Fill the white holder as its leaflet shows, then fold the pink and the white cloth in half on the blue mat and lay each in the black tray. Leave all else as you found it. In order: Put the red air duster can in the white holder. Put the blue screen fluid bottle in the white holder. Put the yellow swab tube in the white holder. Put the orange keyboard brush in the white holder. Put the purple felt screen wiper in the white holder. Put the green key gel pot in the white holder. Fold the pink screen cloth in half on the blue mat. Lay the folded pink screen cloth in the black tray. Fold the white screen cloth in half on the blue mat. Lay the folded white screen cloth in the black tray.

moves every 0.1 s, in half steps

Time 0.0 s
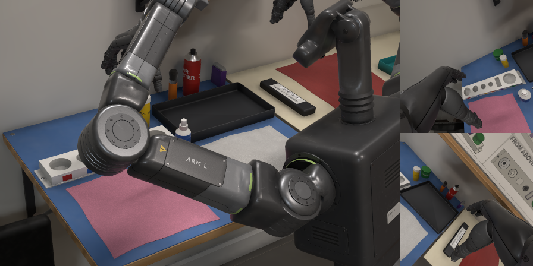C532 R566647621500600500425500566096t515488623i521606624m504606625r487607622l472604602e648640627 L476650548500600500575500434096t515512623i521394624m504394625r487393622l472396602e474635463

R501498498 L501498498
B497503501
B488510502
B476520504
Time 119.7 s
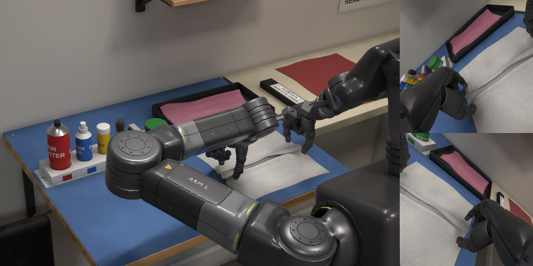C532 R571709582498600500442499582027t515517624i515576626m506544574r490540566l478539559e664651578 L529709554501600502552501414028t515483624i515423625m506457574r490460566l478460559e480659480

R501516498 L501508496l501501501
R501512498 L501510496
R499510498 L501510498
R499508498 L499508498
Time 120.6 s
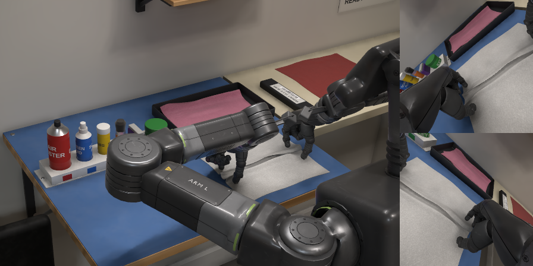C532 R572712581498600500442499582027t515517624i515576626m506544574r490540566l478539559e664653579 L529712553501600502552501415028t515482624i515423625m506457574r490460566l479461560e480661481

R503500495
Ri500494500 L501500496t500496500i500505500
Rt501505500i500494500 Lt500496500i500505500
Rt501505500i500494500 L499500498t500496500
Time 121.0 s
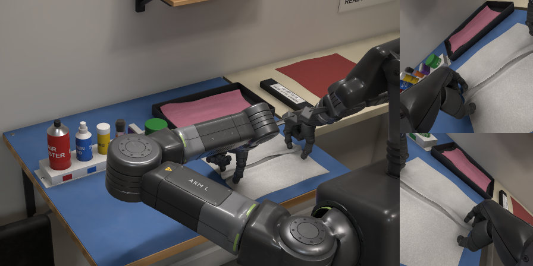C532 R572712581498600500442499582021t514520625i515569626m506543574r490540566l478539559e664653579 L529712553501600501552501415023t515480624i515428625m506457574r490460566l479461560e480661481

Ri500494500 Lt500495500i500505500
Rt500506500i500493500 Li500505500
Rt500502500i500493500 L499500498t500494500i500505500
Ri501493499 Lt500494500i500505500
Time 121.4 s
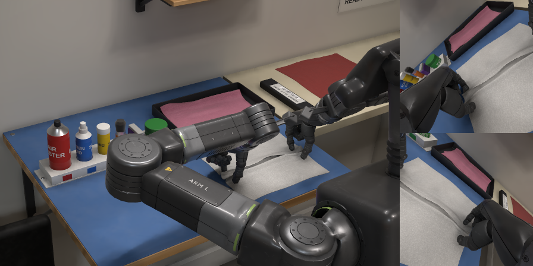C532 R572712581498600500442499582017t514521625i515561626m506544574r490540566l478539559e664653579 L529712553501600501552501415019t515479625i515433626m506457574r490460566l479461560e480661481

Ri501493499 Lt500493500i500506500
Ri501494500 Lt501497499i501506500
R501502498 L499502498i501506500
Ri501495499 Li501506500
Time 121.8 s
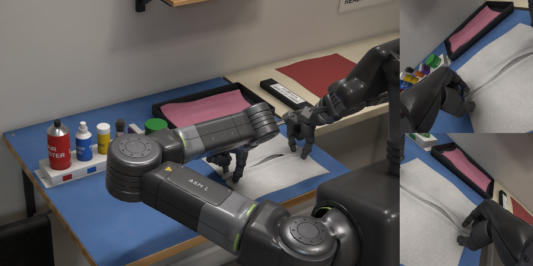C532 R572712581498600500442499582014t514520625i516555626m506544574r490540566l478539559e664653578 L529712553501600501552501415013t515477624i516440626m506457574r490460566l479461560e480661481

Ri501493498 Lt500499500i501506500
Ri501494499 Li501507499
Li501509499
Ri500498500 Lt500496500i501508498
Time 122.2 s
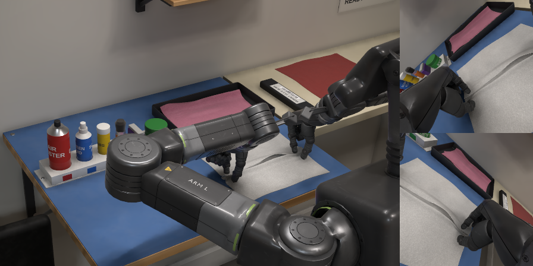C532 R572712581498600500442499582010t514521625i517549625m506544574r490540566l478539559e664653579 L529712553501600502552501415011t515476624i516443627m506457574r490460566l479461560e480661481

Rt501508499 Lt500488498i502513496m500500498r500500498l500500498
Rt501516497i501492497m500500498r500500498l501500499 Lt501482496i503518493m500500497r500500497
Rt502523495i503486494m500500497r500500497l501501497 Lt501483495i503516493m500500497l501500497
Rt502523494i503486493m500500497r500500497 Lt501486496i502513495m500500497r500500497
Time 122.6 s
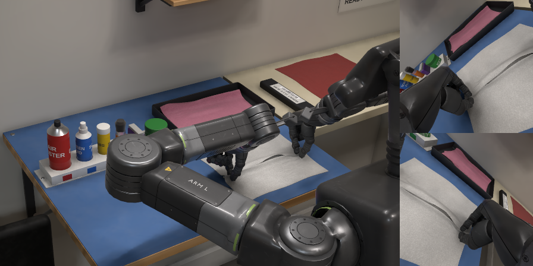C532 R572712581498600500442499582000t515528624i518543623m506544572r490540565l479539558e664653579 L529712553501600502552501415000t515468624i517454624m506457572r490460564l479461557e480661481

Rm500500497r500500497l501500497 Lm500500497r500500497l501499498
Rm500500497r500500497l500500498 Lt501485495i502513494m500500497r500500497l500500498
Rt502518495i503487493m500500497r500500497l500500498 Lt501482495i502515493m500500497r500500497l500500498
Rt502518495m500500497r500500497l500501498 Lm500500497l500500498
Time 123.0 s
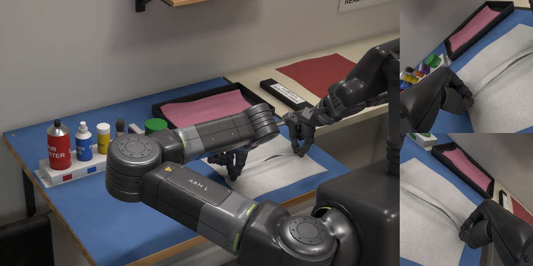C532 R572712581498600500442499582000t515531624i518544623m506544568r490540561l479540555e664653579 L529712553501600502552501415000t515468624i518454624m506457568r490460560l479460555e480661481

R500498500i503486493m500500497r500500497l500501498 Lm500500497r500499497l500499498
Rm500500497l500501498 L499498498t502481494i503516492m500500497l500499498
R500496500m500500497r500501498l500501498 L499496498r500499498l500499498
Rm500501498 Lm500499498r500499499
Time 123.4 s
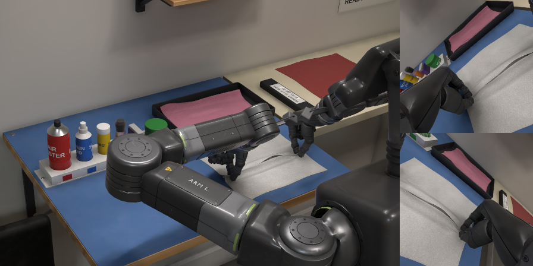C532 R572712581498600500442499582000t515531624i518545623m506544565r490540558l478541552e664653578 L529712553501600501552501415000t515467624i518454624m506456564r490459557l478459552e480661481

R501484498t502518495m500501498r500501499l500501499 L499484498r500499499l500499499
R501468496r499501499 L501468496m500499499r500499499
R504448493e506474492 L504448493r500499499e500468494
R507438488r500501499e508470491 L509438487r499499499
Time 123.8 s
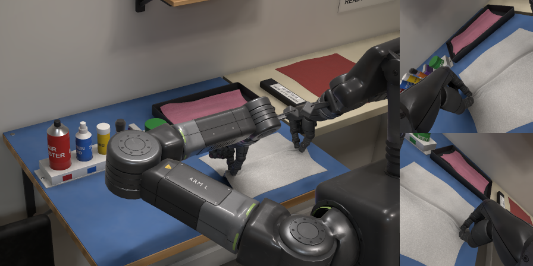C532 R572707580498600500442499582000t515532624i518545624m506545563r490541557l478542551e665650578 L529707552501600501552501415000t515467624i518453624m506455563r490458556l478458551e480658480

R509436487r500501499e511470488 L508436485r499499499e503476497
R507446488 L508446485e503474495
R504464491t502518494r500501499 L505466490r500499500
hold
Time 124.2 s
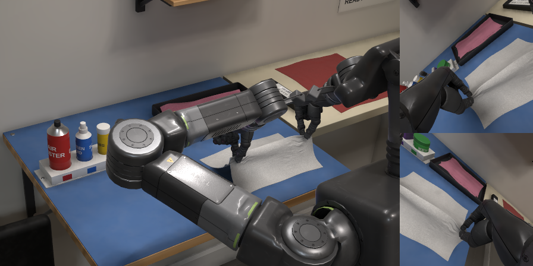C532 R574697578498600500442498582000t515532624i518545624m506545563r490542556l478542551e667645576 L531697550501600502552501415000t515467624i518453624m506455563r490457556l478458551e481652479

R501494498
L499498498
hold
hold
R508478485 L509478487
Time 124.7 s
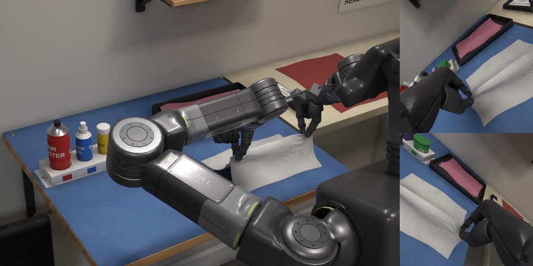C532 R574696578498600500442499582000t515532624i518545624m506545563r490543556l478542551e667645576 L531696550501600501552501415000t515467624i518453624m506455563r490457556l478458551e481652479

R515456473 L516456475
R524432462500498500500 L524432462
R529424456 L528424454
R530420454 L530422454e512450490
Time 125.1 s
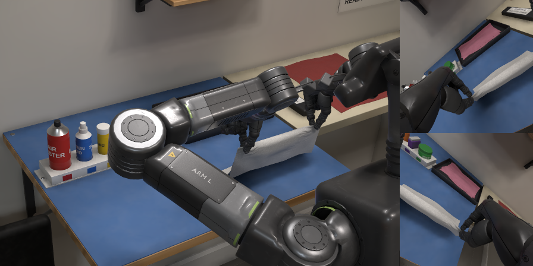C532 R578685572498600500442498581000t515532624i518545624m506545563r490543556l478542551e670641573 L535685544501600502552501415000t515467624i518453624m506455563r490457556l478458551e482645478

R529424456e509480487 L529424456e513450488
R522436462e511468480 L522434462
R519452472 L516450470
R510470483 L510472483
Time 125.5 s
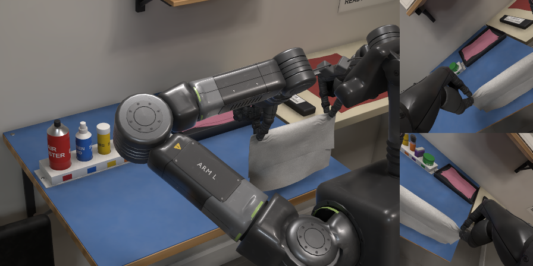C532 R583673565498600500442498581000t515532624i518545624m506545563r490543556l478542551e673635569 L540673537501600502552501415000t515467624i518453624m506455563r490457556l478458551e484637476

hold
hold
hold
hold
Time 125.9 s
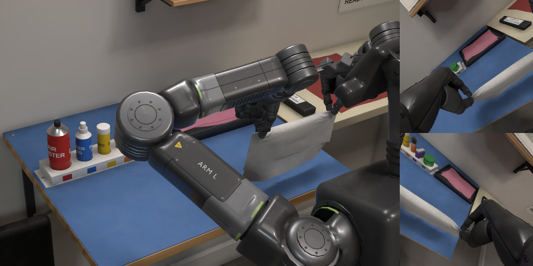C532 R583671564498600500442499581000t515532624i518545624m506545563r490543556l478542551e673635569 L540671536501600502552501415000t515467624i518453624m506455563r490457556l478458551e485636476

hold
hold
hold
hold
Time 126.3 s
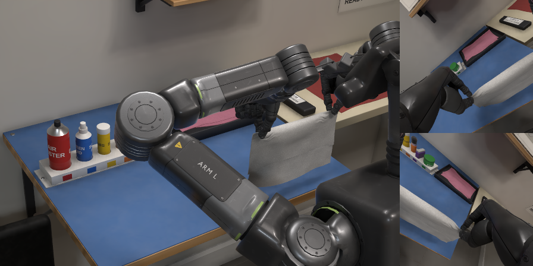C532 R583671564498600500442499581000t515532624i518545624m506545563r490543556l478542551e673635569 L540671536501600502552501415000t515467624i518453624m506455563r490457556l478458551e485636476

hold
hold
hold
hold
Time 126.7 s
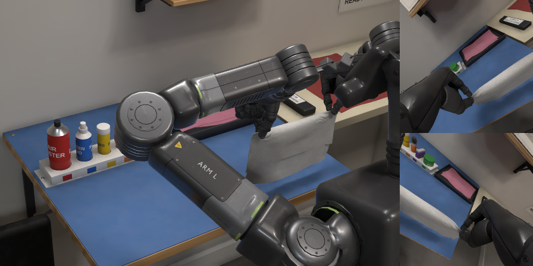C532 R583671564498600500442499581000t515532624i518545624m506545563r490543556l478542551e673635569 L540671536501600502552501415000t515467624i518453624m506455563r490457556l478458551e485636476

hold
hold
hold
hold
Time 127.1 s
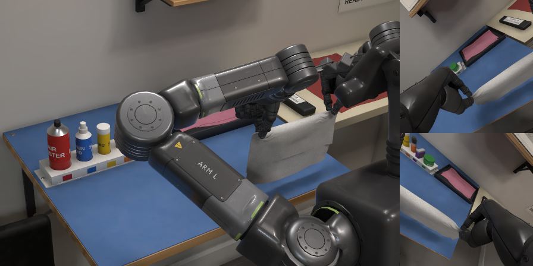C532 R583671564498600500442499581000t515532624i518545624m506545563r490543556l478542551e673635569 L540671536501600502552501415000t515467624i518453624m506455563r490457556l478458551e485636476

hold
hold
hold
hold
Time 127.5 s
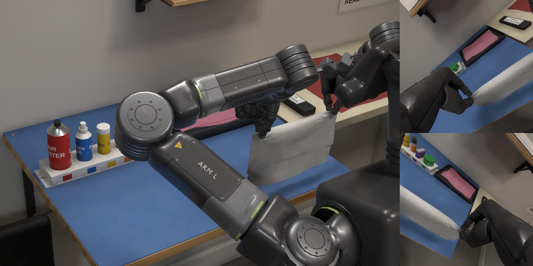C532 R583671564498600500442499581000t515532624i518545624m506545563r490543556l478542551e673635569 L540671536501600502552501415000t515467624i518453624m506455563r490457556l478458551e485636476

hold
hold
hold
hold
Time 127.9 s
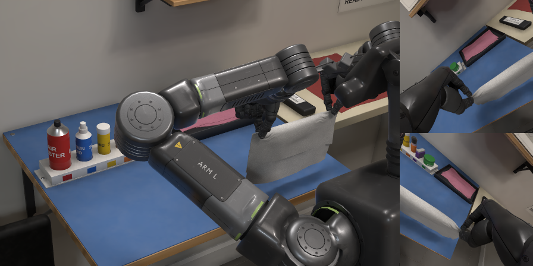C532 R583671564498600500442499581000t515532624i518545624m506545563r490543556l478542551e673635569 L540671536501600502552501415000t515467624i518453624m506455563r490457556l478458551e485636476

R495514506 L495514506
R489530513 L489530513
R482542524 L482542524
R480540531 L477540529
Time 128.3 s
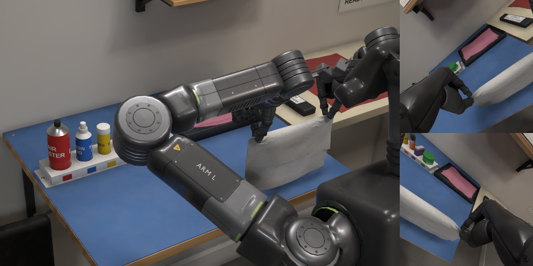C532 R581677567498600500442499581000t515532624i518545624m506545563r490543556l478542551e672637571 L539676539501600501552501415000t515467624i518453624m506455563r490457556l478458551e484640477

R475538536 L475538534
R474538539 L472538539
R472540539 L472540539
R472540539e481514512 L472542539e493526504
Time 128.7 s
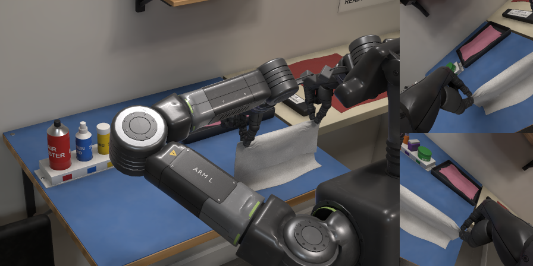C532 R576685575498600500442499581000t515532624i518545624m506545563r490543556l478542551e669641574 L533685547501600501552501415000t515467624i518453624m506455563r490457556l478458551e482646478

R474542539 L473544537
R473544537 L473544537
R475546536 L473546537
R473546537 L474546539
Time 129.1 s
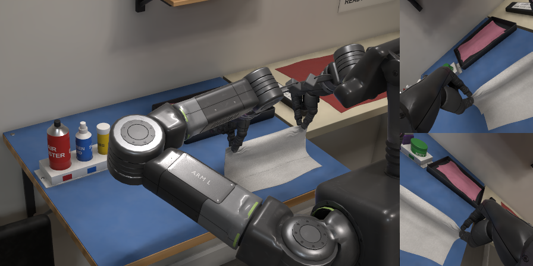C532 R571694583498600500442499581000t515532624i518545624m506545563r490543556l478542551e665645576 L528694554501600501552501415000t515467624i518453624m506455563r490457556l478458551e481651480

R473544537 L475546536
R473544537 L475544536
R475544536e478518510 L475544536
R475544536e474516510 L475544536
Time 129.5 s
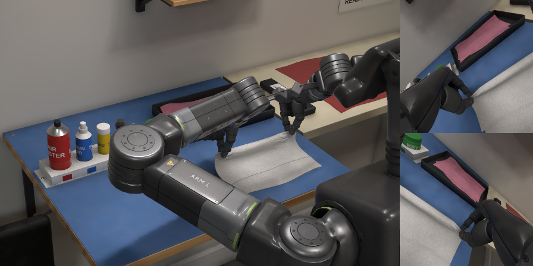C532 R566703591498600500442499581000t515532624i518545624m506545563r490543556l478542551e660649579 L523703562501600501552500415000t515467624i518453624m506455563r490457556l478458551e481657482

R478540531 L476540532
R481534526 L480536524e502518508
R488518516 L488516516
hold
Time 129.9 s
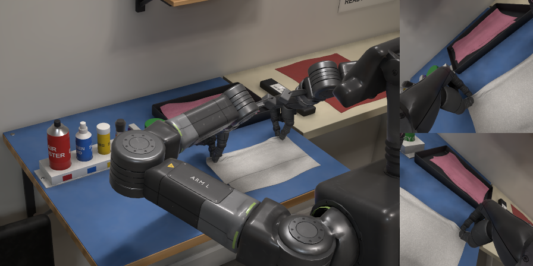C532 R562710597498600500442499581000t515532624i518545624m506545563r490543556l478542551e656652580 L519710568501600501552501415000t515467624i518453624m506455563r490457556l478458551e482661484

hold
hold
L499498498
Rt502515495i502488494m500500501r500500501 Lt501484495i502513494m500500501
R499494498t501506498i500502500m500499505r500499504l500500502 L499496498t501494498i500499499m500501505r500502504l500501501
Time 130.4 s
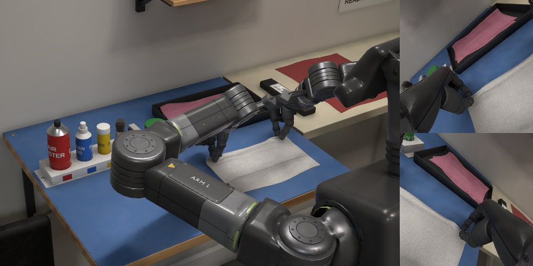C532 R562710597498600500442499581000t515532624i518546624m506545563r490543556l478542551e656652580 L519710568501600501552501415000t515467624i518453624m506455563r490457556l478458551e482661484

R501492498t501496500i498518502m500499509r500498508l501497505 L499492498t500505500i498483501m500501509r500503508l500501504
R501488498t500492500i496523501m500501508r500499506l501497507 L499488498t500509500i497478501m500499507r500501506l501502505
R504480493t500490501i497520501m500500506 L504480493t500511501i498480501m500500506r500500503
R508468485t500494500i499510500m500500502r500500502l500500504 L510468485t500506500i499491500m500500502r500500502
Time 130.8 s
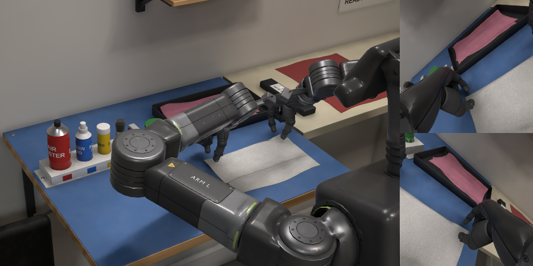C532 R562709596498600500442499581014t515526624i515567625m506544572r490541563l479539558e657651580 L519708568501600502552501415015t515474624i515433625m507456572r490459563l478460556e482660483

R512460478t500498500i500503500m500499501r500500502l500500502 L514460477t500502500m500500502r500500502l500500502
R514460477m500500501 L514460477m500500501r500500502
R512470482r500499501 L512470482r500500502l500500502
R505484490r500499501
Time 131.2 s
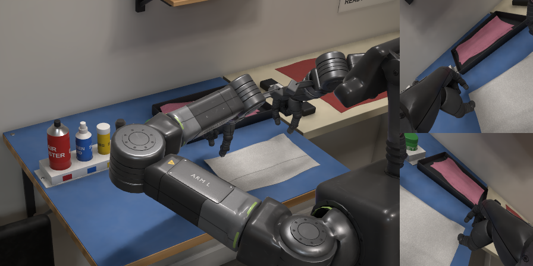C532 R565702593498600500442499581018t515524624i515570625m506544574r490541565l479539560e660649579 L522702564501600502552501415018t515476624i515430625m507456574r490459565l478460558e481657482

Ll501500501
L499498498l501500501
R499496498
hold
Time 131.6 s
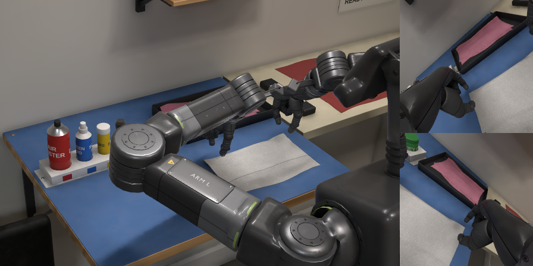C532 R565701592498600500442499581018t515524624i515570625m506544574r490540566l479539560e660648579 L522701564501600502552501415018t515476624i515430625m507456574r490459566l479461559e481656482

hold
R509500487497500497500 L508500485497500497500
R517502472492500494500 L517502472492500494500
R528502459487500491500i500499500 L526502459487500491500
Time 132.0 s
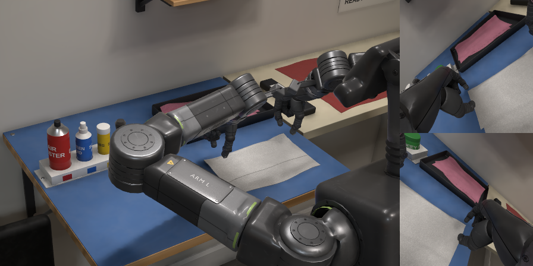C532 R566702590500600498442502581018t515524624i515570625m506544574r490540566l479539560e660648578 L523702562503600499552498415018t515476624i515430625m507456574r490459566l479461559e481657482

R534502451485500492500e513492494 L530502452485500492500e499494496
R534504451487500489500 L531504449485500492500e499494496
R528508454487500491500 L528506454487500491500e499498496
R522514467490500493500 L522514467490500493500
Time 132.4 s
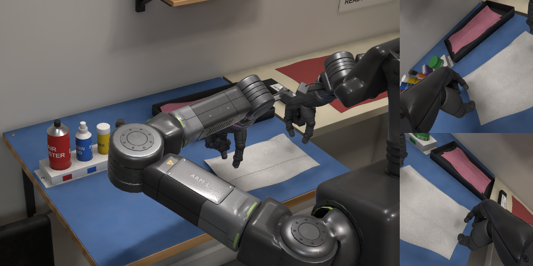C532 R573703581506599488442513581017t515524624i515569625m506544574r490540566l479539560e663647577 L529703552508599490552487415018t515476624i515430625m507456574r490459566l479461559e481656481

R516520477492500494500 L514522477493500496500
R509528487 L507528488495500497500
R502532493 L502532493
R499528496 L501528498
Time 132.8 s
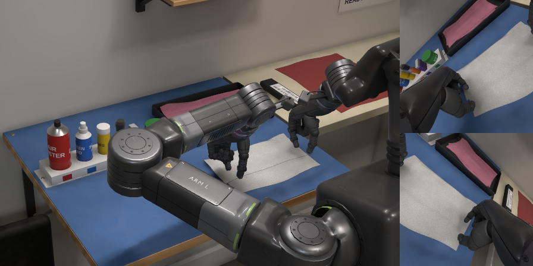C532 R575708578509598485443517580017t515524624i515569625m506544574r490540566l479539560e663649578 L531708549511598486552482416018t515476624i515430625m507456574r490459566l479461559e480659481

R501520496 L501520498
R505510490 L506510492
R510504485 L510504483
R515500479 L513500480
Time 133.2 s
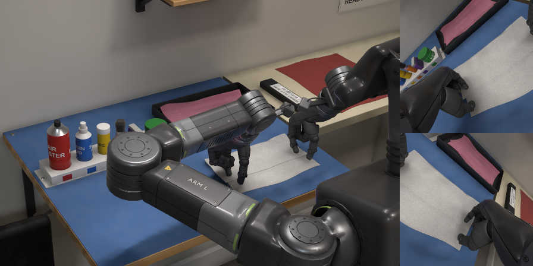C532 R575711576508599485443517580018t515524624i515570625m506544574r490540566l479539560e664650578 L532711548511599486552483416018t515476624i515430625m507456574r490459566l479461559e480660481

R514500477 L513500480
R514502477 L515500479i500502500
R514502477 L515500479
R516500477 L515500479
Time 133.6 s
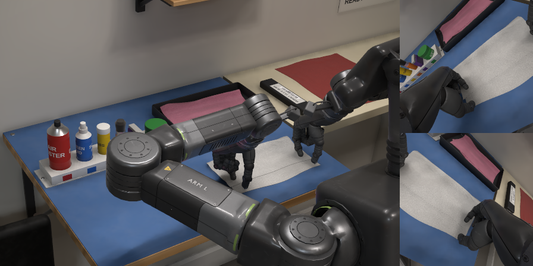C532 R578711573508599486443516580018t515524624i515570625m506544574r490540566l479539560e666651578 L535711545510599487552483416018t515476624i515430625m507456574r490459566l479461559e480660481

R516500477 L513500480e500494500
R516502477i500498500e510496497 L512500478
R514502477 L512500478
R516500477i499497500 L514500477
